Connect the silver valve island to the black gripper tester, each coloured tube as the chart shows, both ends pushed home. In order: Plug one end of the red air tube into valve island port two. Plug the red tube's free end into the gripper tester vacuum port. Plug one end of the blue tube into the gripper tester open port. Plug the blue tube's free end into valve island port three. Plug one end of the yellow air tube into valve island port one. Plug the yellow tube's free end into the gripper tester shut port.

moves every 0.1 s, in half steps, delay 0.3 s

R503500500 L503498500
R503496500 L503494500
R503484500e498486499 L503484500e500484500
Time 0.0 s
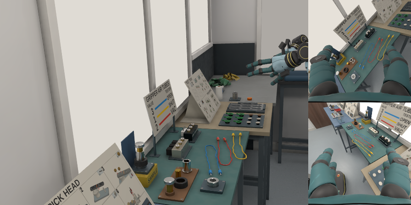C516 R669591724433547442435501576112t519434631i519566631m481566631r481434631e767611748 L605574595444548568582541539112t519566631i519434631m481434631r481566631e663615536

R503468500e500468500 L503468500e500470500
R503452500e500452500 L503452500e500454500
R504440498e496444502 L504438498e497440497
R503436500e493444502 L503436500e496438499
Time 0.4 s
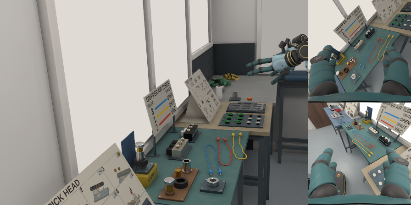C516 R669589724433547442435501576112t519434631i519566631m481566631r481434631e767610748 L605572595444548568582541539112t519566631i519434631m481434631r481566631e663615536

R503440500e494446500 L503440500e498442499
R503444500e497446500 L503444500e500446500
R503446500e500448500 L503446500e500448500
R503448500e500450500 L503448500e500450500
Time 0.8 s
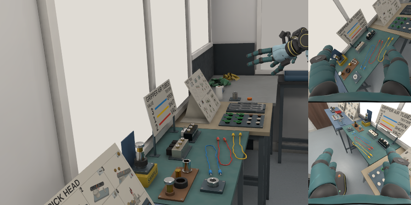C516 R669579724433547442435501576112t519434631i519566631m481566631r481434631e766601748 L605562595444548568582541539112t519566631i519434631m481434631r481566631e662605535

R503448500e498450499 L503448500e500450500
R503448500e498448499 L503448500e500448500
R503448500e500448500 L503446500e500448500
R503452500e500450500 L503450500e503452500
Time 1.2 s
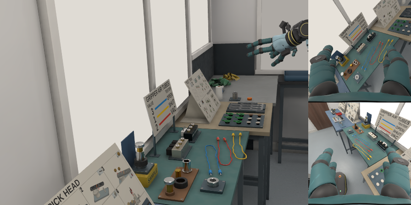C516 R669570724433547442435501576112t519434631i519566631m481566631r481434631e766592748 L605553595444548568582541539112t519566631i519434631m481434631r481566631e662596536

R503460500e504454498 L503460500e504460501
R503476500 L503476500
hold
hold
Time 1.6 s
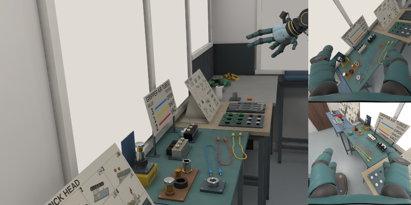C516 R669561724433547442435501576112t519434631i519566631m481566631r481434631e766581748 L605544595444548568582541539112t519566631i519434631m481434631r481566631e662585536

L503498500
hold
hold
hold
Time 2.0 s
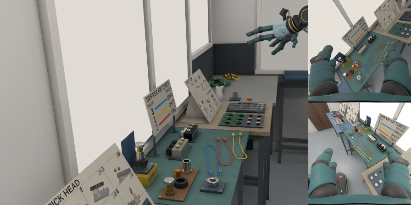C516 R669560724433547442435501576112t519434631i519566631m481566631r481434631e767580748 L605543595444548568582541539112t519566631i519434631m481434631r481566631e663584536

B502503502
B507510505
B513519509
B520527514
B525535518
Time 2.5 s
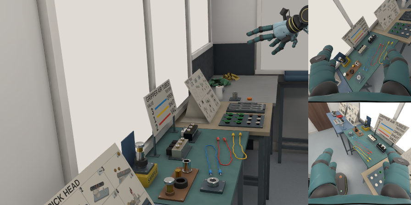C516 R669560723433547442435501576112t519434631i519566631m481566631r481434631e766580748 L605542594444548567582541540112t519566631i519434631m481434631r481566631e662584536

B530543522
B533549525
B537553527
B539556529
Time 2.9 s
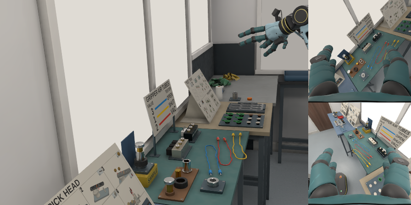C516 R647560714436547439431501573112t519434631i519566631m481566631r481434631e743580743 L590542581440548564580541544112t519566631i519434631m481434631r481566631e650584525

B540559530
B541560531
B541560530
B539557529
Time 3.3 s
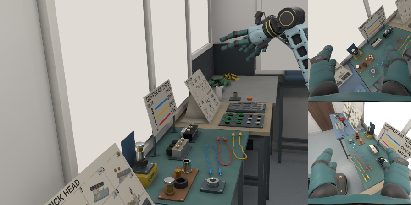C516 R614560696442547434426501567112t519434631i519566631m481566631r481434631e707580733 L568542559435548559576541550112t519566631i519434631m481434631r481566631e633584508

B537554527
B534549525
B530543522
B525536519
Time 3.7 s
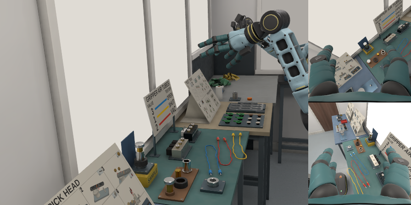C516 R581560673447547429420501560112t519434631i519566631m481566631r481434631e672580719 L546543533431548554572541556112t519566631i519434631m481434631r481566631e616584489

B520529515
B515521511
B508512506
hold
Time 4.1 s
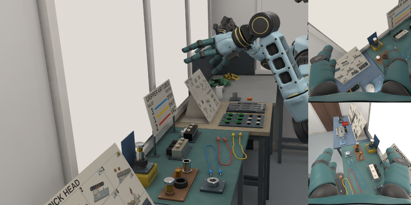C516 R561560658451547427417501556112t519434631i519566631m481566631r481434631e649580708 L534543516428548550569541560112t519566631i519434631m481434631r481566631e606584475

hold
hold
hold
hold
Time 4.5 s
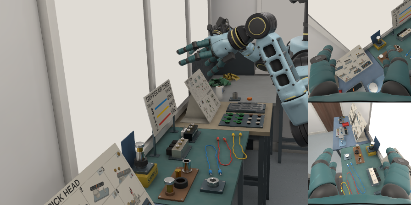C516 R557560654452547426416501555112t519434631i519566631m481566631r481434631e645580706 L532543512427548549568541561112t519566631i519434631m481434631r481566631e604584472

hold
hold
hold
hold
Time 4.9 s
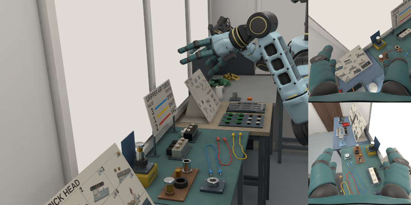C516 R557560655452547426416501555112t519434631i519566631m481566631r481434631e644580706 L532543513427548549568541561112t519566631i519434631m481434631r481566631e604584473

hold
hold
hold
hold
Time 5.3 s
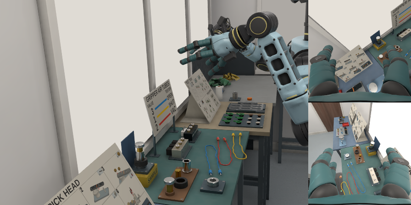C516 R558560655452547426416501555112t519434631i519566631m481566631r481434631e645580706 L533542513427548549568541561112t519566631i519434631m481434631r481566631e604584473

hold
hold
hold
hold
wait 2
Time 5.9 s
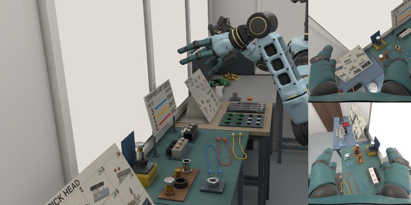C516 R558560655452547426416501555112t519434631i519566631m481566631r481434631e645580706 L532542513427548549568541561112t519566631i519434631m481434631r481566631e604584473

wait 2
R504518508507500501500t500511500i500490500m500490500r500510500
R503540518514498502500t500512500i500488500m500488500r500512500
R499564533523498501500t500511500i500489500m500489500r500511500
R494580545530496499500t500510499i500490499m500490499r500510499
R490596552534494497500t500511499i500489500m500489500r500511500
R491606558536492494500t500511495i500489497m500489497r500511497
R498612556537492490500t500513487i500488490m500488490r500512490
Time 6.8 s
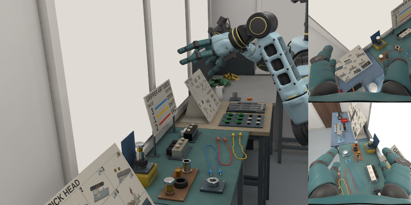C516 R557567658452553430416496554092t519446631i519555632m481555632r481445632e647581706 L532542513427548549568541561112t519566631i519434631m481434631r481566631e604584473

R505616554537490487500t500516482i500486485m500486485r500514485
R514618548536490486500t500514485i500485483m500485483r500515483
R524618543534486484500t500510489i500487486m500487486r500513486
R530618539533486483500t500509494i500490490m500490490r500510490
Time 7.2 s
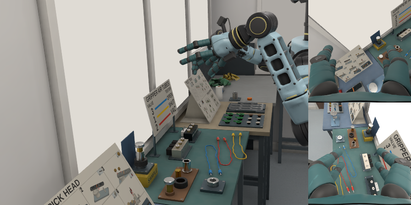C516 R556583667457566439414489549068t519459627i519543629m481543629r481457629e648581706 L532542513427548549568541561112t519566631i519434631m481434631r481566631e604584473

R537618534533484483500t500507497i500491494m500491494r500509494
R544616529531484482500t500504499i500493497m500493497r500507497
R549616526531482482500t500503500i500497499m500497499r500503499
R553616521533480483500t500501500i500499499m500499499r500501499
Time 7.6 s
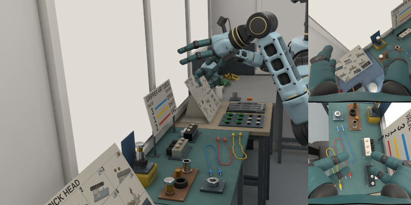C516 R559607676469582453408488538034t519476610i519526611m481526611r481474611e650583706 L532542513427548549568541561112t519566631i519434631m481434631r481566631e604584473

R555616515531478485500t500503499i500496498m500496498r500504498
R558614512530478486500t500501500i500498500m500498500r500502500
R559614511530478486500
R560614509530478489500
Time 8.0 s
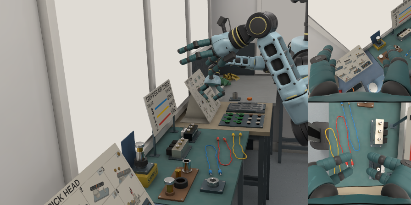C516 R566625680481591464404491528026t519479609i519522609m481522609r481478609e653585706 L532542513427548549568541561112t519566631i519434631m481434631r481566631e604584473

R559614505530478489500t500499500
R553606503528478492500
R544596500525480492500
R531580500519484495500
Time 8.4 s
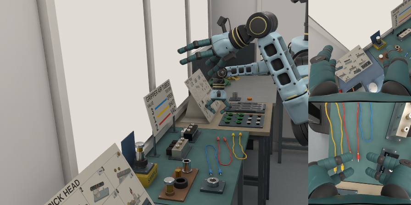C516 R578648683493598482401495511023t519480609i519520609m481520609r481480609e657588705 L532542513427548549568541561112t519566631i519434631m481434631r481566631e604584473

R524566499517488496500
R516550500513490497500
R510536501
R504520501504496501500
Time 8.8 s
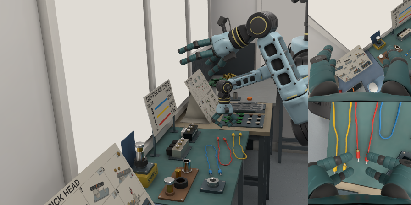C516 R585665683499600495400499500024t519480609i519520609m481520609r481480609e658592704 L532542513427548549568541561112t519566631i519434631m481434631r481566631e604584473

hold
hold
R503498500500500500500
hold
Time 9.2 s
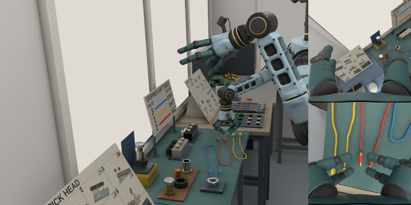C516 R586671683500600500400500496024t519480609i519520609m481520609r481480609e657594703 L532542513427548549568541561112t519566631i519434631m481434631r481566631e604584473

R502500501
R499512502500502500500
R499526502
R499538502498504499500
R499542502
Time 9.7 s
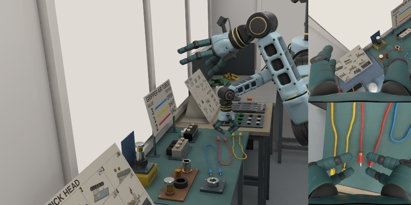C516 R586671684500600500400500496024t519480609i519520609m481520609r481480609e657594702 L532542513427548549568541561112t519566631i519434631m481434631r481566631e604584473

R500542503
R502538501
R502528501
R502520501
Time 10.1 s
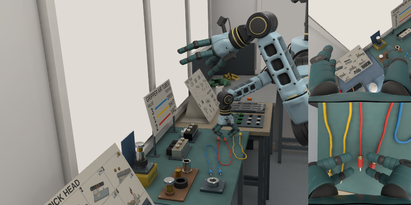C516 R585678684501600499400501498024t519480609i519520609m481520609r481480609e655597700 L532542513427548549568541561112t519566631i519434631m481434631r481566631e604584473

hold
hold
hold
hold
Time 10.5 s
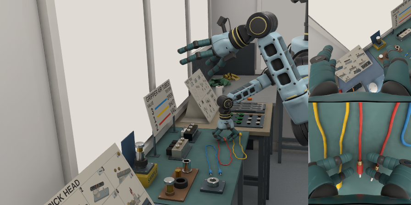C516 R585682684501600499400501498024t519480609i519520609m481520609r481480609e654598699 L532542513427548549568541561112t519566631i519434631m481434631r481566631e604584473

hold
hold
R503498500
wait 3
R502504501
R502508501
R502508501
R502506501
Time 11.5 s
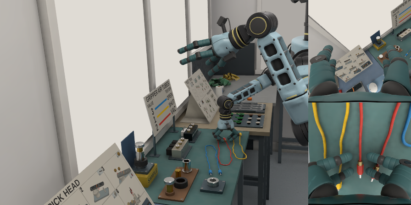C516 R585682684500600499400500497024t519480609i519520609m481520609r481480609e655598699 L532542513427548549568541561112t519566631i519434631m481434631r481566631e604584473

Rm500501500
hold
hold
Rm500501501
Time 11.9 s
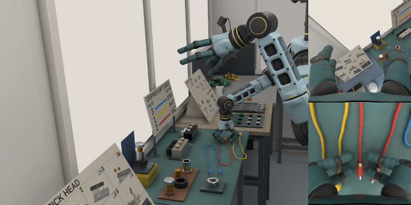C516 R585684684500600499400500498024t519480609i519520609m481519609r481480609e654599699 L532542513427548549568541561112t519566631i519434631m481434631r481566631e604584473

Rm500501501
Rt500505500i500495500m500496501r500505500
R502500501
Rt500505500i500495500m500495500r500505500
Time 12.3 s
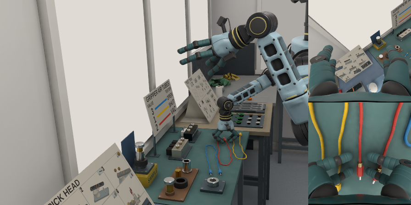C516 R585684684500600499400500498024t519480609i519520609m481520609r481480609e654599699 L532543513427548549568541561112t519566631i519434631m481434631r481566631e604584473

Rt500505500i500495500m500495500r500505500
R503502503t500505500i500495500m500495500r500505500
Rt500505500i500495500m500496500r500505500
Rt500505500i500495500m500501501r500500499
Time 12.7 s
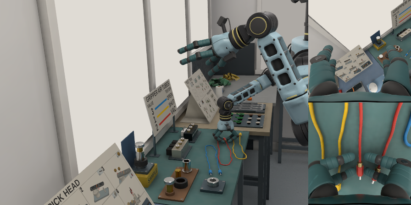C516 R585684684500600499400500497013t519485609i519515609m481515609r481485609e654599699 L532543513427548549568541561112t519566631i519434631m481434631r481566631e604584473

Rt500505500i500495500r500499499
R502502501t500505500i500495500m500501500
Rt500505500i500495500
Rt500505499i500494499
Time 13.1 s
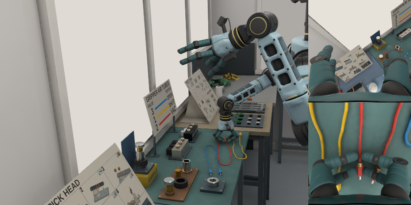C516 R585684684500600499400500497002t519491609i519509609m481514609r481487609e654599699 L532543513427548549568541561112t519566631i519434631m481434631r481566631e604584473

Rt500502498i500496497m500497499r500503499
Rt500503497i500494496m500495498r500505498
R502500501
R502496501t500504497
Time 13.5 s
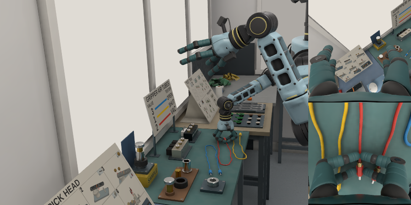C516 R585684684500600499400500497000t519493611i519508611m481514608r481486609e654599699 L532543513427548549568541561112t519566631i519434631m481434631r481566631e604584473

R502492501r500504498
R503490500
R503484500
R503478500
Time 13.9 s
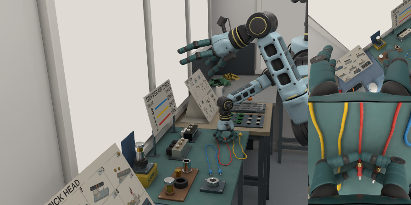C516 R585683685500600499400500498000t519493610i519508610m481511608r481489608e654598699 L532543513427548549568541561112t519566631i519434631m481434631r481566631e604584473

R502472501i500494496m500497499
R502468501t500505496i500493495m500497498r500504498
R502470501m500496497
R503474500t500506496i500492494m500495497r500505497
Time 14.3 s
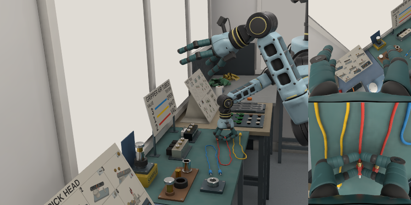C516 R585680685500600499400500497000t519493610i519508610m481511608r481489608e655597700 L532542513427548549568541561112t519566631i519434631m481434631r481566631e604584473

R501484498i500491494
Rt500506495i500491493m500494496r500506496
Rt500507495i500490493r500507496
Ri500490492m500493495r500507495
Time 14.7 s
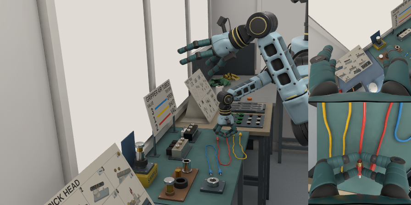C516 R585676685500600499400500498000t519493610i519508610m481510608r481489608e656595701 L532542513427548549568541561112t519566631i519434631m481434631r481566631e604584473

Ri500489492r500508495
Rt500508494i500488491m500492494r500508494
Rm500491494r500509494
Rt500508493i500487490m500491493r500509493
R503496500497502500500t500509493i500487489m500490493r500510493
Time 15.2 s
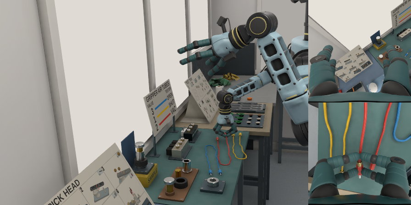C516 R585675685501600499400500498000t519494610i519507610m481510608r481490608e656595701 L532542513427548549568541561112t519566631i519434631m481434631r481566631e604584473

R500482500493506499500r500510492
R498468499486512498500
R494458498479518498500
R491456495471522497500
R485460493467526496500
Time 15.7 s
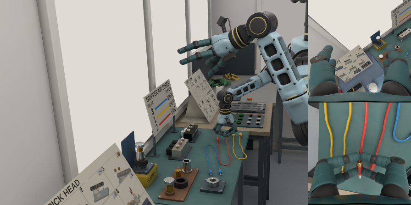C516 R585674684501600497400501499000t519494609i519507610m481510608r481490608e656594702 L532542513427548549568541561112t519566631i519434631m481434631r481566631e604584473

R482464490463530498500
R478470489463532498500
R476476488463532500500
R473480488465532502500
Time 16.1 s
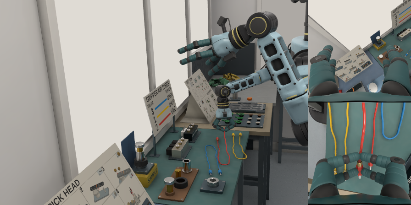C516 R584667683501599483401503510000t519494609i519507610m481510608r481490608e656593703 L532542513427548549568541561112t519566631i519434631m481434631r481566631e604584473

R472482487465534504500
R470484486465534504500
R468486486466534506500
R468488486466536506500
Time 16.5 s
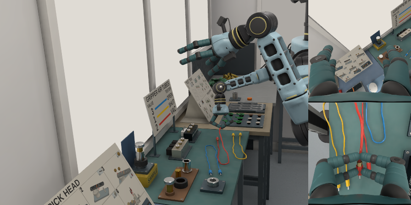C516 R578662680496591460405509530000t519494609i519507610m481510608r481490608e655594702 L532542513427548549568541561112t519566631i519434631m481434631r481566631e604584473

R466488484467536509500
R465488486468538510500
R463490485470538511500
R463490485471538512500e517528483
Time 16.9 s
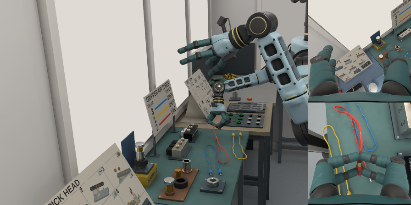C516 R572660677483581444413514547000t519494609i519507610m481510608r481490608e656597701 L532542513427548549568541561112t519566631i519434631m481434631r481566631e604584473

R462490483473538517500e518528481
R462490483475538518500
R460490482475540518500
R459490481477540518500
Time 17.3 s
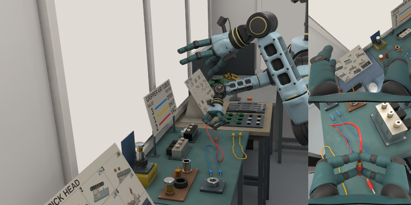C516 R566658675468570437423519560000t519494609i519507610m481510608r481490608e657599699 L532542513427548549568541561112t519566631i519434631m481434631r481566631e604584473

R457490480479540519500
R456490478482540521500
R456490478484542523500
R456488478487542525500
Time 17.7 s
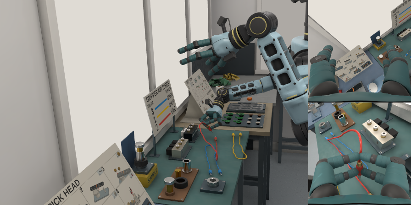C516 R557656671445555438438523575000t519494609i519507610m481510608r481490607e661605695 L532542513427548549568541561112t519566631i519434631m481434631r481566631e604584473

R455488475489542525500
R454488474492542525500
R452488473495544525500
R452486473499544526500
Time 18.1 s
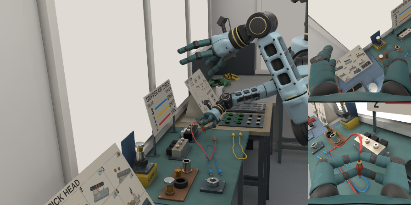C516 R550654669427543447453524585000t519494609i519507610m481510608r481490607e663609691 L532542513427548549568541561112t519566631i519434631m481434631r481566631e604584473

R452486473502544525500i500487489
R451486472505542525500e469520469
R448488472508540525500e451504487
R448490472513540524500e443506481
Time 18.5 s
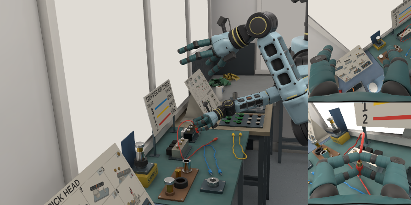C516 R540652664409528469475522594000t519494609i519507609m481510608r481490607e663616682 L532542513427548549568541561112t519566631i519434631m481434631r481566631e604584473

R450492476518540523500e443514460
R456496478519538518500e448522441
R463500482520534514500
R472504487518526510500
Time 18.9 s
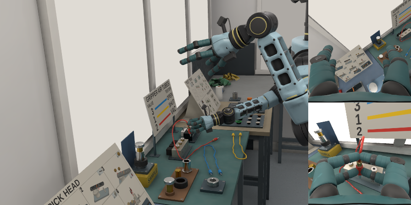C516 R531650661402517490493516598000t519494609i519507609m481510608r481490607e657617680 L532543513427548549568541561112t519566631i519434631m481434631r481566631e604584473

R479506490515520507500
R487506497512514505500
R493504499509510502500
R497502500
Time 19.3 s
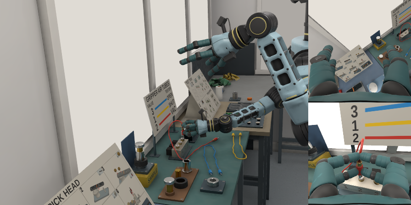C516 R524650658401507513514505599000t519494609i519507609m481510608r481490607e647621668 L532543513427548549568541561112t519566631i519434631m481434631r481566631e604584472

hold
hold
hold
hold
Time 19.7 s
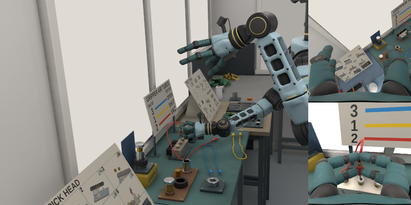C516 R522651658402505519519500598000t519494609i519507609m481510608r481490607e645621666 L532543513427548549568541561112t519566631i519434631m481434631r481566631e604584472

R499508504
R496516507
R498518509
R498516506m500490492
